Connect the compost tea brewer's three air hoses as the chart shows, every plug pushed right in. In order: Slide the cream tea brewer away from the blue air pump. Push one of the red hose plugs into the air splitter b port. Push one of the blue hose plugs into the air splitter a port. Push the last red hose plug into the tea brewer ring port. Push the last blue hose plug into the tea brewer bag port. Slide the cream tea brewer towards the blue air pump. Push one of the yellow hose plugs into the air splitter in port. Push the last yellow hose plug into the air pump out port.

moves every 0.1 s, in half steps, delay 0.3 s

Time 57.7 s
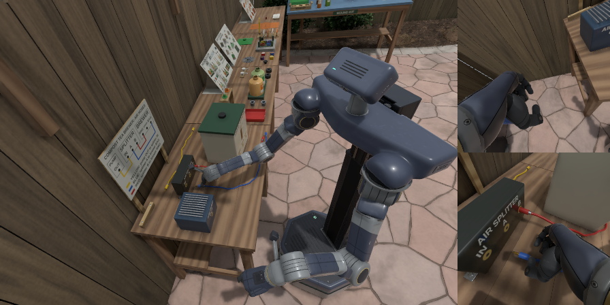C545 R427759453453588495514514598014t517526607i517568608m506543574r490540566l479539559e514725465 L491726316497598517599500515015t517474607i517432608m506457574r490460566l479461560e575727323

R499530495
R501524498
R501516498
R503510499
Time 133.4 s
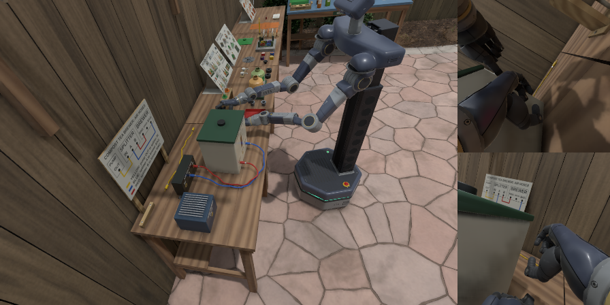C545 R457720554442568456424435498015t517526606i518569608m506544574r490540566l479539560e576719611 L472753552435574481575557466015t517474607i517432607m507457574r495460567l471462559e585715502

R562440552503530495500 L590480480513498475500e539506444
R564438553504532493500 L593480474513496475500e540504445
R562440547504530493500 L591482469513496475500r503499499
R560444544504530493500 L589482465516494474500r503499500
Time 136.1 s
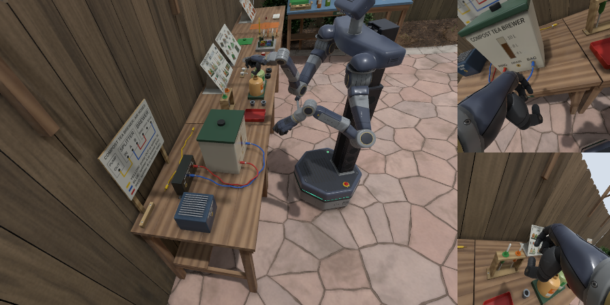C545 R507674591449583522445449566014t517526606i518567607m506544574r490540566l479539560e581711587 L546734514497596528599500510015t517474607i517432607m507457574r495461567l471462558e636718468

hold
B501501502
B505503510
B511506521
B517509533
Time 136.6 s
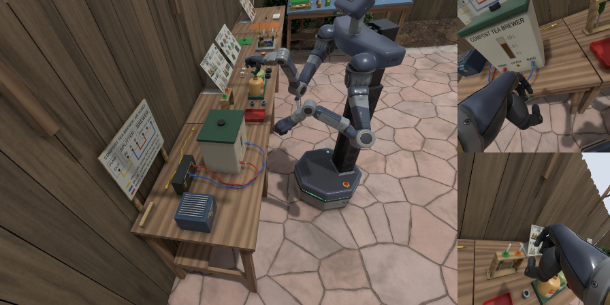C545 R507674592449583522445449566014t517526606i518567607m506544574r490540566l479539560e581711588 L546734514497596528599500510015t517474607i517432607m507457574r495461567l471462558e636719468

B522513543
B526516552
B530518561
B533520568
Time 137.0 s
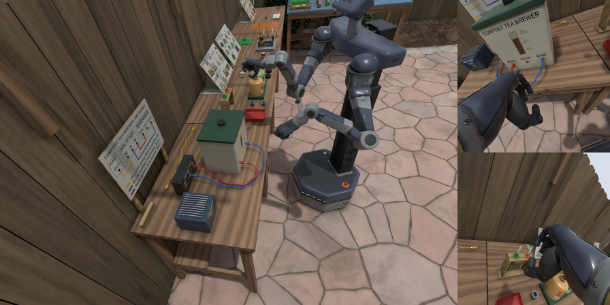C545 R501674577448583518440449561014t517526606i518567607m506544574r490540566l479539560e576711580 L546734503495596528598500518015t517474607i517432607m507457574r495461567l471462558e638718464

B535522572
B536523574
B537523575
B537523575
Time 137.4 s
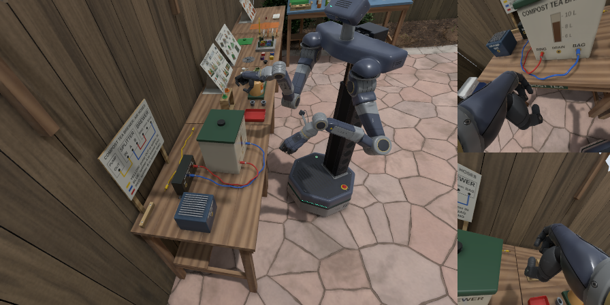C545 R491674537445583507429449549014t517526606i518567607m506544574r490540566l479539560e565711556 L549734473489596526593500537015t517474607i517432607m507457574r495461567l471462558e647718453

B535522572
B533521567
B530519561
R501498505500500500500 L501498505500500500500 B526516553
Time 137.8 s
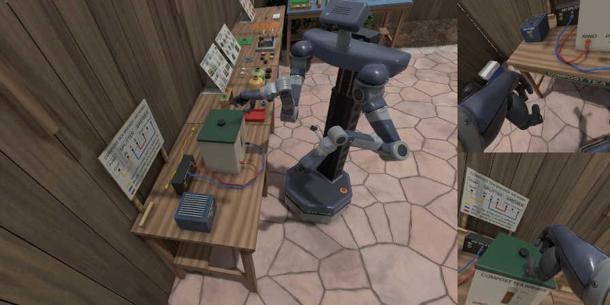C545 R490674488445583495420449531014t517526606i518567607m506544574r490540566l479539560e557711524 L561734439484596523582500557015t517474607i517432607m507457574r495461567l471462558e661719443

B522513544
L500496507500500500500 B517509534
L500498504 B511506522
L500498504 B505503511
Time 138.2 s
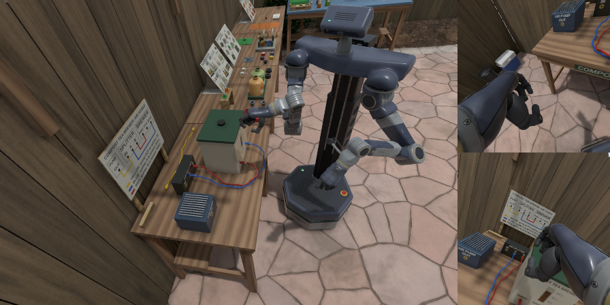C545 R497674450447583485415449516014t517526606i518567607m506544574r490540566l479539560e557711496 L576735415480596520570500571015t517474607i517432607m507457574r495461567l471462558e674719437

B503500506
B507497512
B514494525
B521491537
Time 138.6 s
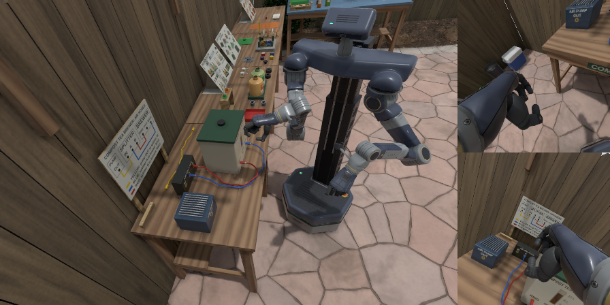C545 R501674438448584482415449511014t517526606i518567607m506544574r490540566l479539560e558711486 L582734408478596519566500575015t517474607i517432607m507457574r495461567l471462558e680719435

B527490547
B532488555
B536487563
B539486569
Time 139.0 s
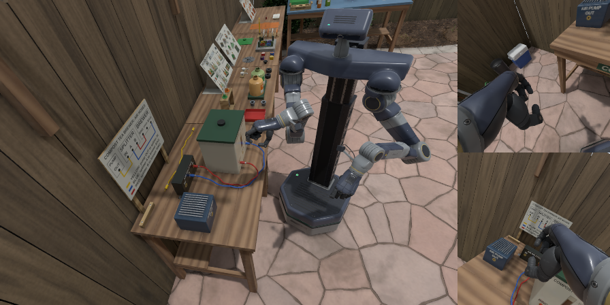C545 R502673425450583477414449503014t517526606i518567607m506544574r490540566l479539560e555711479 L585734402477596517559500581015t517474607i517432607m507457574r495461567l471462558e680719437

B541485573
B543485575
B543485575
B542485573
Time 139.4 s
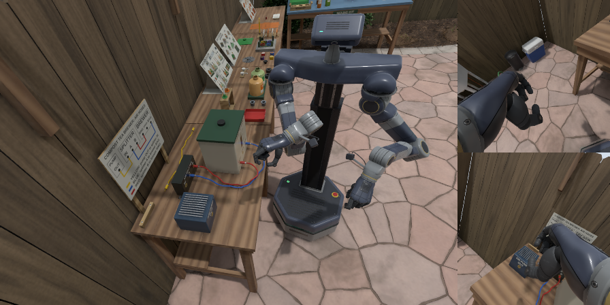C545 R510674395455583468415449486014t517526606i518567607m506544574r490540566l479539560e551711459 L596734389474596512542500591015t517474607i517432607m507457574r495461567l471462558e682719442

B539486570
B536487565
B532488557
B527490548
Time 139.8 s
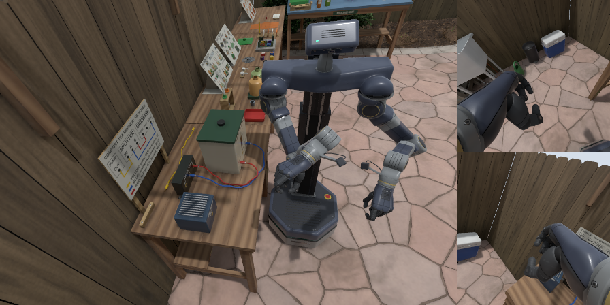C545 R525674362464584459421449467014t517526606i518567607m506544574r490540566l479539560e551711435 L610734376472596506520500598015t517474607i517432607m507457574r495461567l471462558e682719448

B522492538
B515494527
B508496515
hold
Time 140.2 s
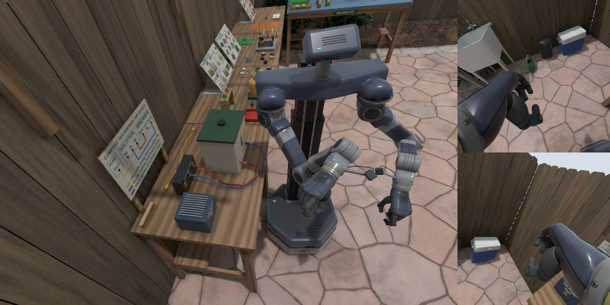C545 R542674342471584453427449454014t517526606i518567607m506544574r490540566l479539560e555711416 L623734370471596501503500600015t517474607i517432607m507457574r495461567l471462558e682719453

hold
hold
hold
hold
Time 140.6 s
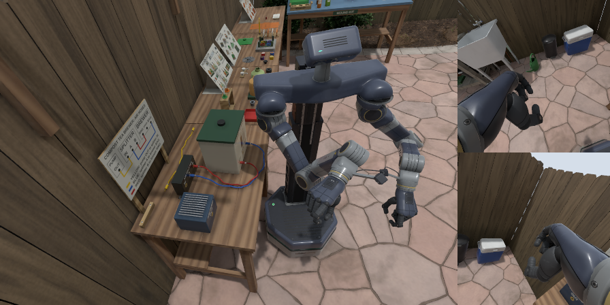C545 R546674338473583452429449451014t517526606i518567607m506544574r490540566l479539560e557711411 L626734369471596500499500600015t517474607i517432607m507457574r495461567l471462558e682719455

hold
hold
hold
R496498502
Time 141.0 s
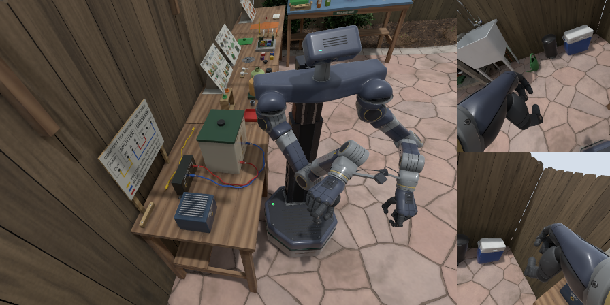C545 R546674338473584452429449451014t517526606i518567607m506544574r490540566l479539560e557711411 L626734369471596500499500600015t517474607i517432607m507457574r495461567l471462558e682719454

R485500498501502498500
R462502493504506498500
R435504488507510500500
R408506486511514497500
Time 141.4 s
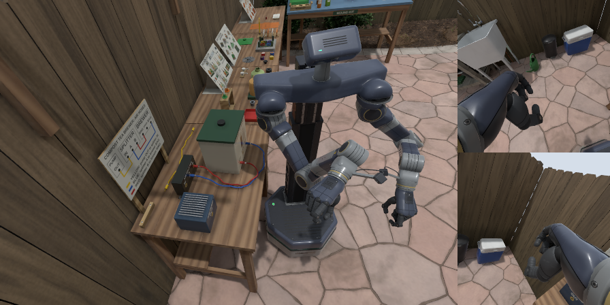C545 R545674338473584452429449451014t517526606i518567607m506544574r490540566l479539560e557711411 L626734369471596500499500600015t517474607i517432607m507457574r495461567l471462558e682719455

R379508487513518494500e473488474
R353510492514520492500e467486473
R330514502515522490500e456484469
R312520517514524488500e445482467
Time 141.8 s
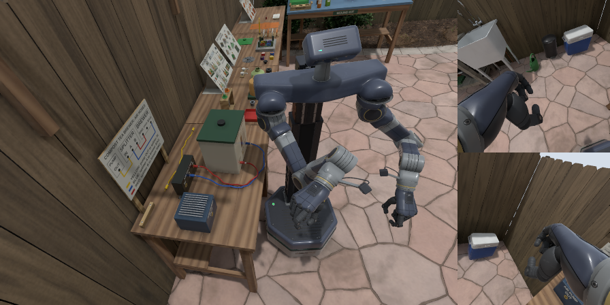C545 R529675335471587461424454455014t517526606i518567607m506544574r490540566l479539560e553710407 L626734369471596500499500600015t517474607i517432607m507457574r495461567l471462558e682719454

R298526536514526485500e436480466
R289532559515528483500e426478467
R288536584513528482500e419476472
R293540606510528480500e413474478
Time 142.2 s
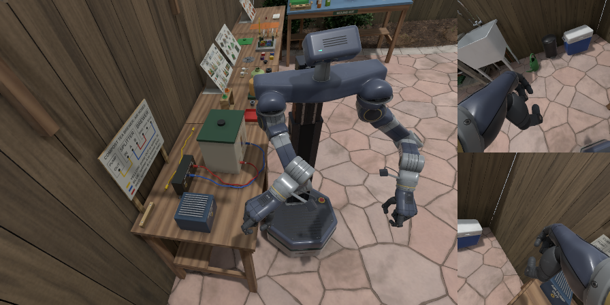C545 R490679337474594476413466464014t517526606i518567607m506544574r490540566l479539560e544706400 L626734369471596500499500600015t517474607i517432607m507457574r495461567l471462558e682719455

R304546626506526478500e407472483
R320552646504526479500e405472491
R341554658501526479500e404472500
R363554665495524481500e404470507
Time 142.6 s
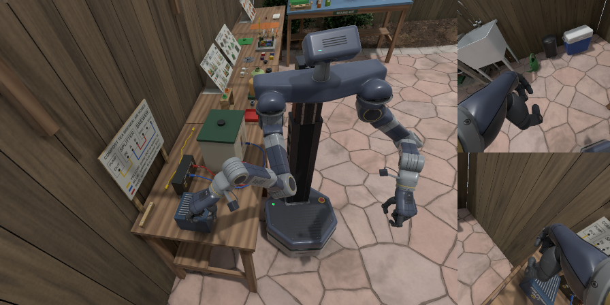C545 R445688357485598490403484481014t517526606i518567607m506544574r490540566l479539560e526700394 L626734369471596500499500600015t517474607i517432607m507457574r495461567l471462558e682719455

R387554667493522484500e406470516
R409554665492520486500e414472522
R432552655491518488500e420476528
R449548642489516491500e427476531
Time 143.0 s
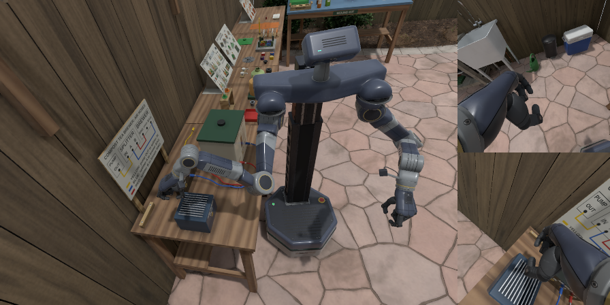C545 R411701392500599490400500499014t517526606i518567607m506544574r490540566l479539560e504693393 L626734369471596500499500600015t517474607i517432607m507457574r495461567l471462558e682719455

R463542627490516494500e436476532
R476536609490514497500e446480531
R484530591492510498500e457486528 L502500501
R491524572494508499500e467488524
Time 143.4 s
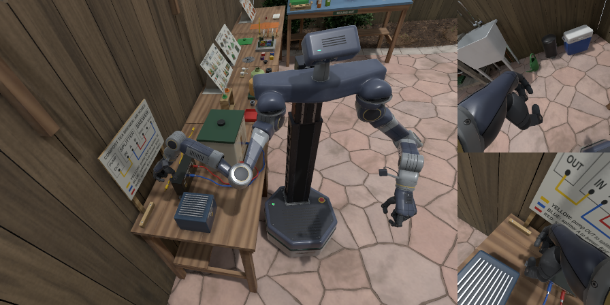C545 R397712424508598481401510512014t517526606i518567607m506544574r490540566l479539560e485686400 L626734369471596500499500600015t517474607i517432607m507457574r495461567l471462558e681719455

R496516553496508500500e474488519
R498510534497506501500e487494511
R500504516
R501500505500500500500
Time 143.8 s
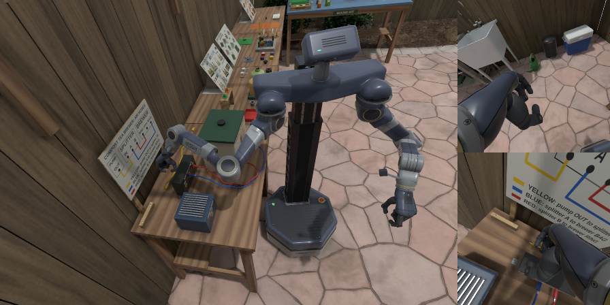C545 R394719442509596475403514518014t517526606i518567607m506544574r490540566l479539560e475682406 L626734369471596500499500600015t517474607i517432607m507457574r495461567l471462558e682718454

hold
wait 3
R504498500
R506498501
hold
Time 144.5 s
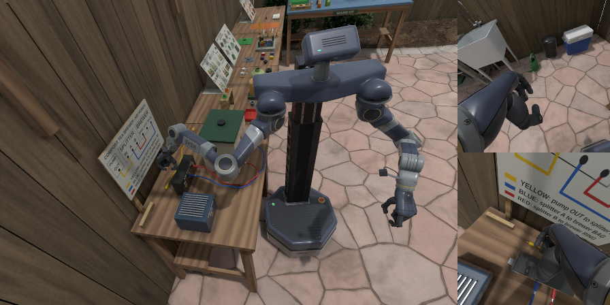C545 R393720445508596474403514520014t517526606i518567607m506544574r490540566l479539560e473681408 L626734369471596500499500600015t517474607i517432607m507457574r495461567l471462558e682718454

hold
hold
R494502506
R485508510501500503500
R472516516501502505500
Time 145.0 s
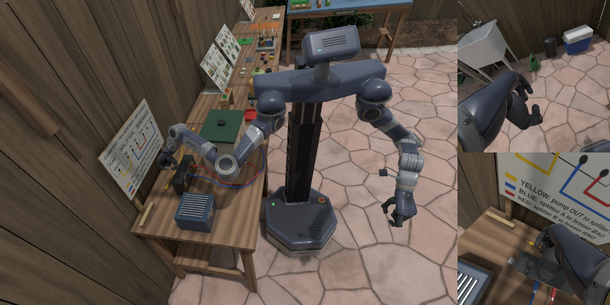C545 R394720445508596474403514520014t517526606i518567607m506544574r490540566l479539560e473682408 L626734369471596500499500600015t517474607i517432607m507457574r495461567l471462558e682718454

R461524521503502507500
R453536528502502508500
R449546530502502508500
R456554530
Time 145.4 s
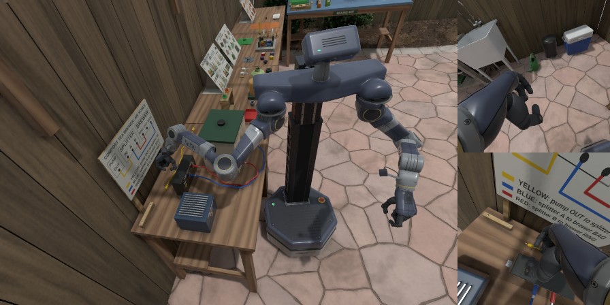C545 R390722447506597475403512521014t517526606i518567607m506544574r490540566l479539560e471683410 L626734369471596500499500600015t517474607i517432607m507457574r495461567l471462558e682718454

R465562528501500503500e482520534
R474566524499498502500e482518534
R482570522498498499500
R486568519498498496500
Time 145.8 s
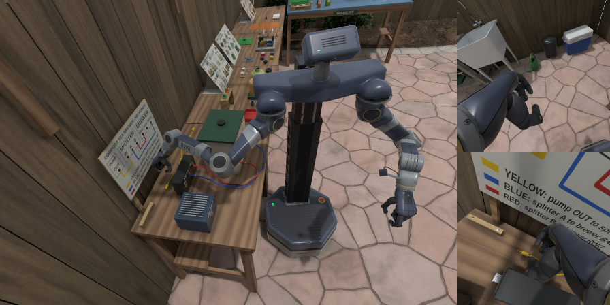C545 R379732453502597476403508522014t517526606i518567607m506544574r490540566l479539560e466688417 L626734369471596500499500600015t517474607i517432607m507457574r495461567l471462558e682718454

R488562516496500495500
R490548513498500496500
R492536509498500496500
R494524506498500496500
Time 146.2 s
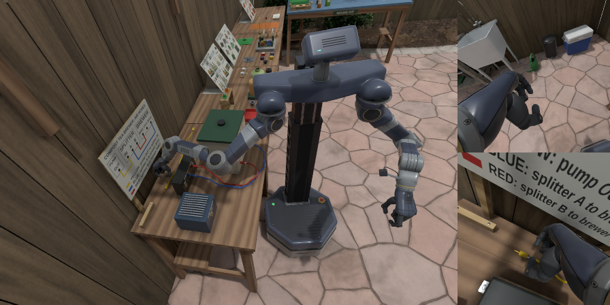C545 R374748457504597475402510520014t517526606i518567607m506544574r490540566l479539560e462692426 L626734369471596500499500600015t517474607i517432607m507457574r495461567l471462558e682719454

R497514505499502497500
R498506503
hold
hold
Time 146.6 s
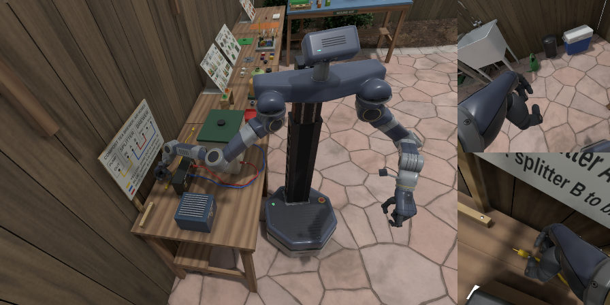C545 R372757459508596473403514519014t517526606i518567607m506544574r490540566l479539560e460695432 L626734369471596500499500600015t517474607i517432607m507457574r495461567l471462558e682719454

hold
R503506502
R505518503
R505530503500498500500
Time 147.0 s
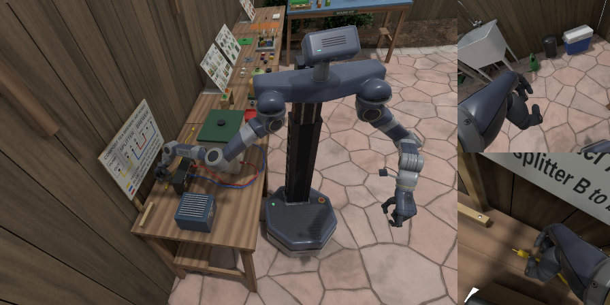C545 R372758459508596473403514520014t517526606i518567607m506544574r490540566l479539560e460695433 L626734369471596500499500600015t517474607i517432607m507457574r495461567l471462558e682719454

R506536501e503510507
R506534501e504510505
R505528503e504510505
R506518501
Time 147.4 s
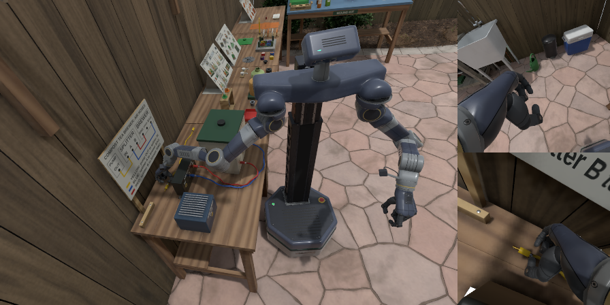C545 R372763459509596473403514519014t517526606i518567607m506544574r490540566l479539560e460697434 L626734369471596500499500600015t517474607i517432607m507457574r495461567l471462558e682719454

R503510502
hold
Ri499501501
hold
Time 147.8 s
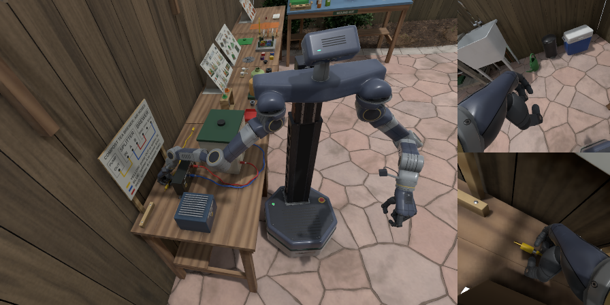C545 R373768459508596473403514520014t517526606i518567607m506544574r490540566l479539560e461699435 L626734369471596500499500600015t517474607i517432607m507457574r495461567l471462558e682718454

Ri499501502
Rt500504500i500497501
Rt500505500i500496501
Ri500496501
Rt500503500i500496501
Ri500496501
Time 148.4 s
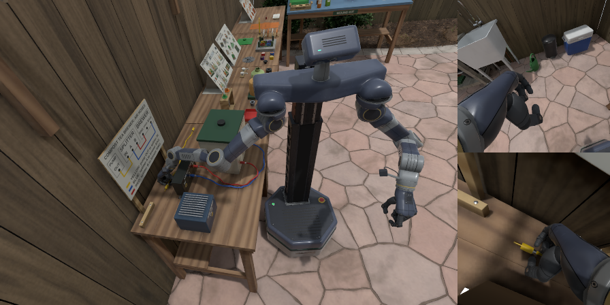C545 R373768459508596473403513519011t517528606i517566607m506544574r490540566l479539560e461699435 L626734369471596500499500600015t517474607i517432607m507457574r495461567l471462558e682719454

Rt500502500i500495500
Rt500502500i500495500
Rt500503500i500495500
Rt500503500i500496501
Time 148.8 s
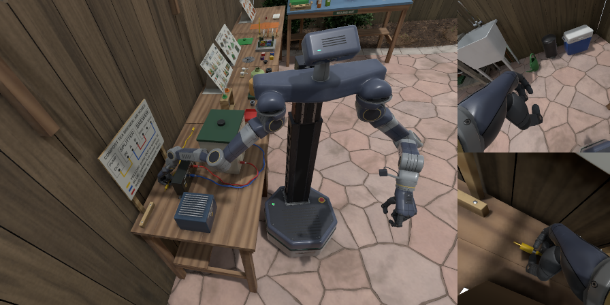C545 R373769460508596473403514520005t517532606i518560608m506544574r490540566l479539560e461699435 L626734369471596500499500600015t517474607i517432607m507457574r495461567l471462558e682719454

Rt501503498i501497498
Rt502512493i502489493m500500497r500500498l500500498
Rt503521486i504481486r500500497
R503502499t503523485i505479485m500500497l501500497
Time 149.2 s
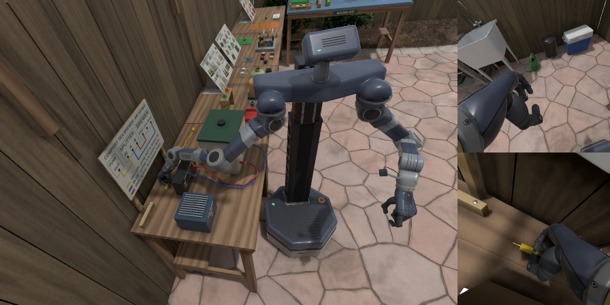C545 R373769460508596473403514520001t517534607i518556608m506544574r490540566l479539560e461699435 L626734369471596500499500600015t517474607i517432607m507457574r495461567l471462558e682718454

Rm500500497r500500497l501501497
Rm500500497r500500497
Rm500500497r500500497l500500498
Rt503522485i505479486m500500497r500500497l500500498
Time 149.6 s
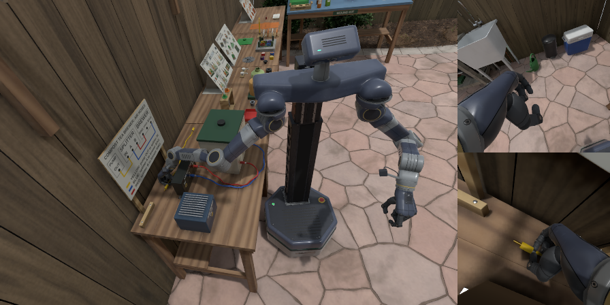C545 R373769460508596473403514520000t518536605i519555606m507544571r490540563l479539557e461699435 L626734369471596500499500600015t517474607i517432607m507457574r495461567l471462558e682718454

hold
R503496499m500500497r500501497l500501498
R504490500498502499500
R504478500496504500500t503522486i505480486m500500497r500501498l500501498
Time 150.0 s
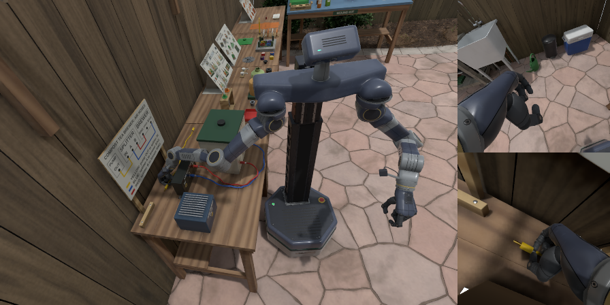C545 R373769460508596473403514520000t518536606i519555607m507544567r490540560l479539554e461699435 L626734369471596500499500600015t517474607i517432607m507457574r495461567l471462558e682718454

R503466502493506500500t502518489i503483489m500500497r500501498l500501498
R504454500493508500500t502514492i503487492r500501498l500501498
R507444497490510501500t501512494i502489494m500501498
R507436492489512503500r500502499l500501499
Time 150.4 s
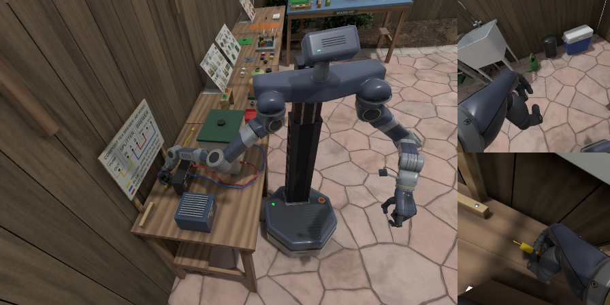C545 R374766459508595471403514521000t518536606i519555607m507544564r490541557l478541552e461698434 L626734369471596500499500600015t517474607i517432607m507457574r495461567l471462558e682719454

R509432489486516503500m500501500l500501500e504470467
R510426483482520506500e506462459
R512420479480522509500
R514416473478524513500t502515492i501486492
